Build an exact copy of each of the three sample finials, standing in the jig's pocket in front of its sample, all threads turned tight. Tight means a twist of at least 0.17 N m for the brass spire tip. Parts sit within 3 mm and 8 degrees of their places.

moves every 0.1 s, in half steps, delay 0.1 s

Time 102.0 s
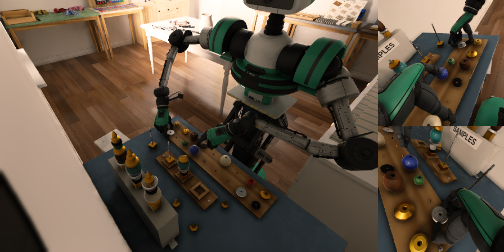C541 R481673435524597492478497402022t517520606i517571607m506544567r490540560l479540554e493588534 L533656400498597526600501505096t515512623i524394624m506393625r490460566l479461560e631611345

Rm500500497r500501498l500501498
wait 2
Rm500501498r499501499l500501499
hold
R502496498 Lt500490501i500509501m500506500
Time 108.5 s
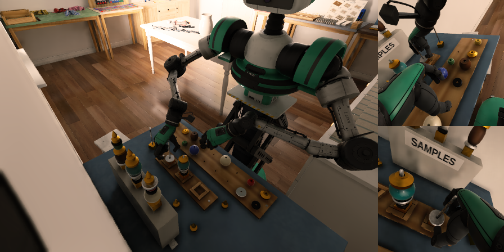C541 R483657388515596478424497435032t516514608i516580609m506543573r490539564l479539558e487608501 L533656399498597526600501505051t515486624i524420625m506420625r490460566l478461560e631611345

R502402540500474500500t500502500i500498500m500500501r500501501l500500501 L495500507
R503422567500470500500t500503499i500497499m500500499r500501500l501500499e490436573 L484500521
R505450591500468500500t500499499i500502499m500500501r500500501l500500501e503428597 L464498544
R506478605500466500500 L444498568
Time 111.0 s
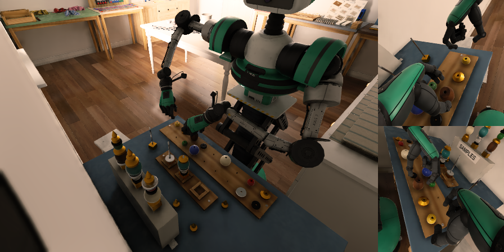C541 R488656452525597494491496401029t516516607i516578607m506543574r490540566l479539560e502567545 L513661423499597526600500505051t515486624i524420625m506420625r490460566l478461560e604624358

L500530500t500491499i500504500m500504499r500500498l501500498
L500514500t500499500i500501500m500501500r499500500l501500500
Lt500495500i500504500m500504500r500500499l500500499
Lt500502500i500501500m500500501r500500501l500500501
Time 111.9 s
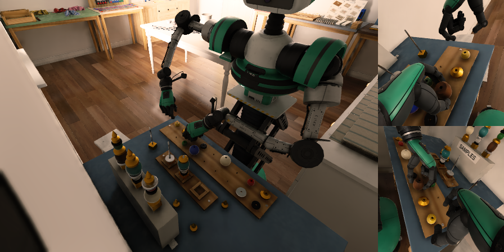C541 R488656452525597494491496401029t516516607i516578607m506543574r490540566l479539560e502567545 L513667423499597526600500505038t515482624i524429625m506429626r490460566l479461560e605625359

Li500505500m500506500
Li500505500m500501500
Lt500495500i500501500m500502499
Lt501489499i499503499m500504498r500500498l500500498
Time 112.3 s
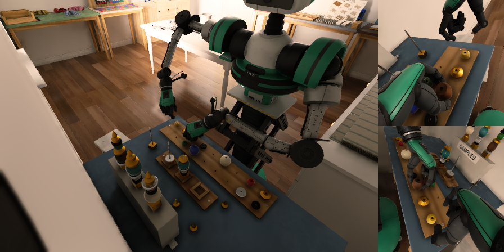C541 R488656452525597494491496401029t516516607i516578607m506543574r490540566l479539560e502567545 L513667423499597526600500505037t515484624i524432626m506432626r490460566l479461560e605625359

Lt501485498i499504498m500506497r500500497
Lt501489498m500505498l501500497
Lt501489498i499506498m500506498r500500497
Li499507499m500507498r500500497l501499497
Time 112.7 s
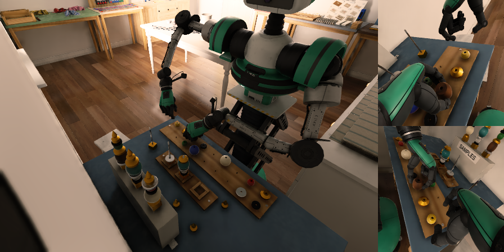C541 R488656452525597494491496401029t516516607i516578607m506543574r490540566l479539560e502567545 L513667423499597526600500505034t515481624i524432625m506432625r490460563l479461557e605625359

Lt500488498
Lr500500497l500500498
Ll500500498
L500490500500498500500t501487498r500499497l500500498
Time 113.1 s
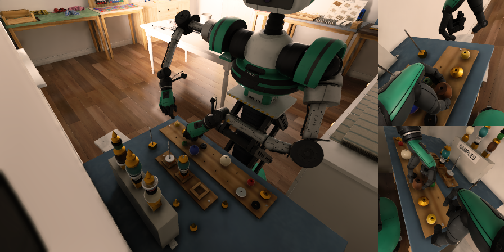C541 R488656452525597494491496401029t516516607i516578607m506543574r490540566l479539560e502567545 L513667423499597526600500505034t515481624i524432625m506432625r490460560l479460554e605625359

L500476500l500499498
L494454489500494500500t501486498l500499498
L484432469500488500500r499499499e484478483
L471420447500478500500i499507498m500507498l500499499e479472478
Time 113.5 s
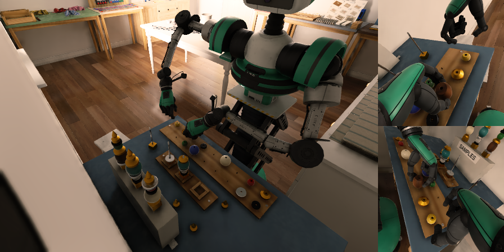C541 R488656452525597494491496401029t516516607i516578607m506543574r490540566l479539560e502567545 L512661421498597526600500508034t515481624i524432625m506432625r490459557l478459552e604623358

L462418428500472500500t501485497m500508498r500499499
L458424419500470500500i499508498r500499499
R500498500 L452428411500468500500t502484497
L452436410500466498500r500499499
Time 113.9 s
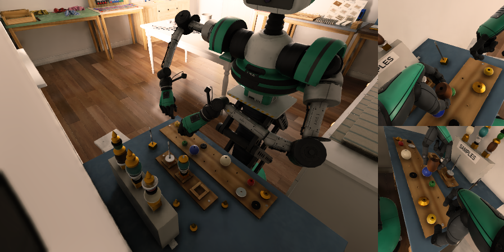C541 R488656452525597494491496401029t516516607i516578607m506543574r490540566l479539560e502567545 L504645407493596525596500527034t515481624i524432625m507433626r490458556l478458551e600618354

L450440408498466498500
L452446411498470500500
L456454419498474500500e475470488
L465468434500482500500
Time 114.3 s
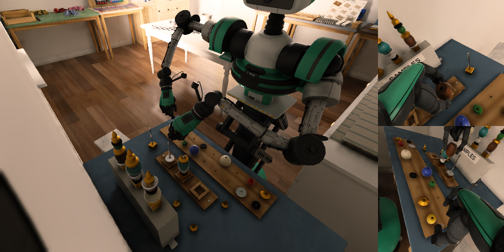C541 R488656452525597494491496401029t516516607i516578607m506543574r490540566l479539560e502567545 L494633388488597523588500547034t515481624i524432625m507433626r490457556l478458551e594612352

L474482452500488500500
L484494470
L491500485498496500500
L497502493
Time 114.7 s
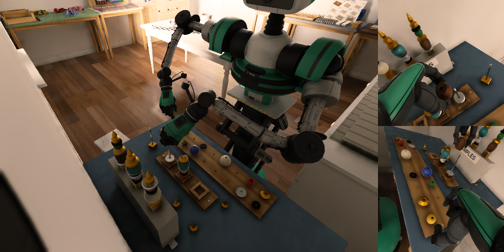C541 R488656452525597494491496401029t516516607i516578607m506543574r490540566l479539560e502567545 L489630379486597522584500554034t515481624i524432625m507433626r490457556l478458551e592610351

hold
hold
hold
L496502509
L487504519
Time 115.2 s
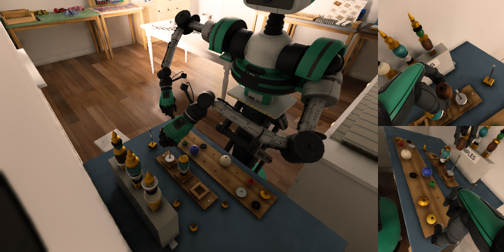C541 R488656452525597494491496401029t516516607i516578607m506543574r490540566l479539560e502567545 L489630379486597521584500555034t515481624i524432625m507433626r490457556l478458551e592610352

L483506526
L480506524
L485506519
L492506512
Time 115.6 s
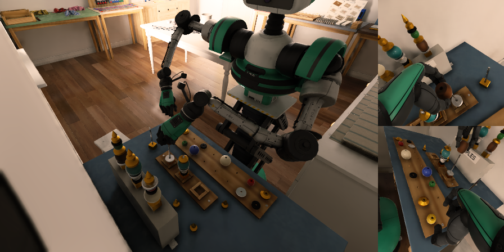C541 R488656452525597494491496401029t516516607i516578607m506543574r490540566l479539560e502567545 L485632384486597521584500554034t515481624i524432625m507433626r490457556l478458551e588611355

L499508504
L500510500
L502508500
L500506500
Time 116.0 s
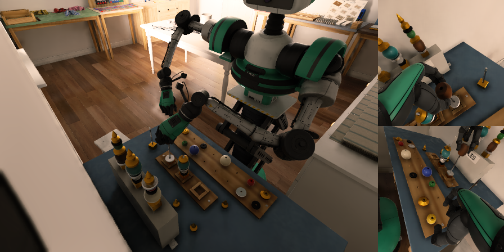C541 R488656452525597494491496401029t516516607i516578607m506543574r490540566l479539560e502567545 L485634384486597521584500554034t515481624i524432625m507433626r490457556l478458551e588612355

hold
hold
hold
L502510500
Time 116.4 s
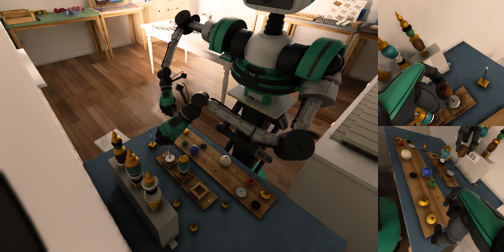C541 R488656452525597494491496401029t516516607i516578607m506543574r490540566l479539560e502567545 L485634384486597521584500554034t515481624i524432625m507433626r490457556l478458551e588612355

L500522500
L500542500
L500556500
L502566500e518518507
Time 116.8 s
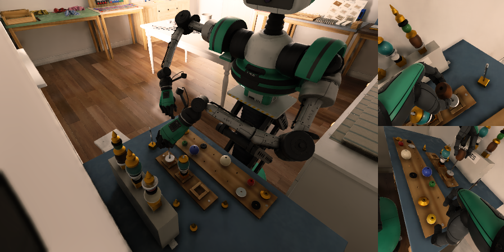C541 R488656452525597494491496401029t516516607i516578607m506543574r490540566l479539560e502567545 L485642385487597521584500554034t515481624i524432625m507433626r490457556l478458551e589614356

L500566500e516518507
L500562500e514516508
L500556500t500488498i499505499m499506498e512518508
L500538500t500496500i500502500m500502500e509512506
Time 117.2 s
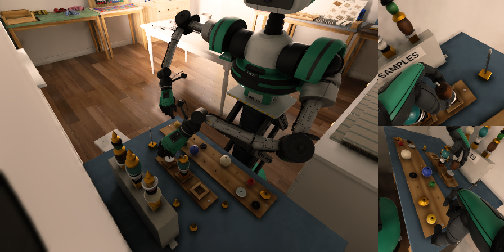C541 R488656452525597494491496401029t516516607i516578607m506543574r490540566l479539560e502567545 L485654384486597521584500554034t515481624i524432625m506433626r490457556l478458551e592618358

L500526500t500501500i500499500m500499500e505508505
L500512500t500501500i500499500
Lt500501500i500498500m500498500
Lt500502500i500497500m500497500
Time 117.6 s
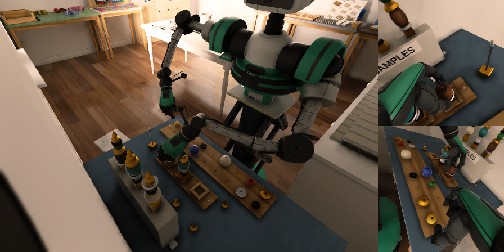C541 R488656452525597494491496401029t516516607i516578607m506543574r490540566l479539560e502567545 L485658384486597521584500554038t515484625i524431626m506431626r490457556l478458551e592619359

Lt500505500i500493500m500493500r500501501l500501501
Lt500507500i500491500m500489500r500503503l500500503
Lt500504500r500502506l500501503
Lt500499500i500496500r500501504l501502506
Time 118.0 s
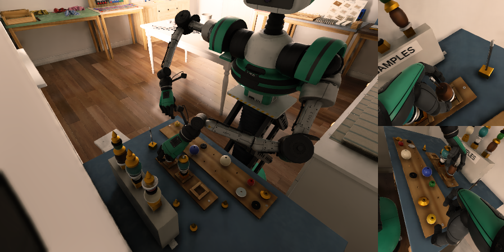C541 R488656452525597494491496401029t516516607i516578607m506543574r490540566l479539560e502567545 L485658384486597521584500554053t515489625i524422626m506421626r490460559l478459553e592619359

Lm500499499r500500503
R505502495 L500490500500500502500t500502500i500495500m500496499r500500502l500500503
R511506486 L502476500t500505500i500493500m500494500r500500502l500500502
R525512471 L507454493505496505500m500495500r500500502
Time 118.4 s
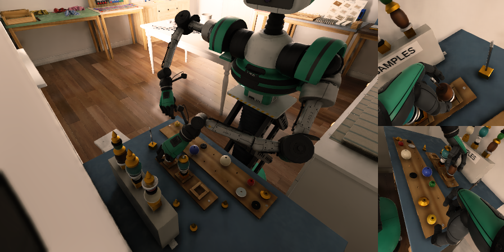C541 R489656451525597494491496401029t516516607i516578607m506543574r490540566l479539560e502567545 L485656384485597521584501554058t515490625i524417626m506417625r490460563l478460558e593618358

R538518456 L519430482512492510500r500500502
R547520446 L536422463518488517500r500500502l501500501
R547520446 L556428442521486522500r500500502e588494458
R538516456500500500500 L569446427525484526500e614494457
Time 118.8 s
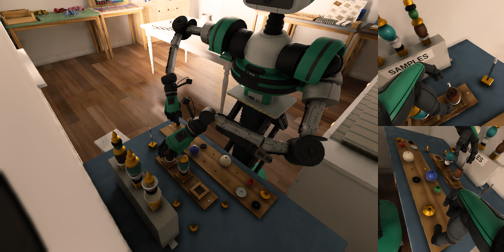C541 R497660442525597494491496400029t516516607i516578607m506543574r490540566l479539560e498575541 L491642378473592530579504561063t515493625i524414626m506414625r490460565l479461559e603617352

R530512468 L577464422528484527500
R517506482 L577478422528484527500
R507502493 L577488424526482528500
L575496424526482528500
